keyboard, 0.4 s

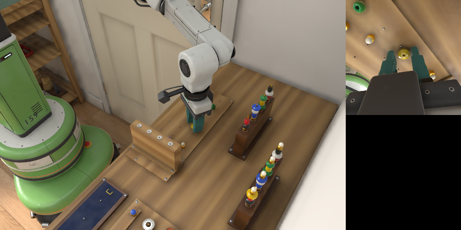R 43 668 562, 0 100 0, 40 0 -92, 30. Base. Camera 688, -2 75 67, 100 3 0

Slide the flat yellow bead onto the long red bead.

> f4 x30
